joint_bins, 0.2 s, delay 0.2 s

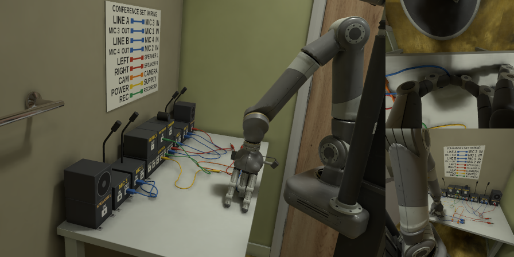R joints 10 4 60 144 -13 37 -79, 265 243 4, 1 5 -100, -53 85 4, 0, tips 0 -11 158, 30 115 165, 0 7 160, -30 112 167. Torso joints 563. Camera -430 1059 574, 74 -60 -30, -61 -79 7

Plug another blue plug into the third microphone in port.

135 119 127 128 153 132 98 0 128 128 128 128 128 128 128 128 128 128 126 129 128
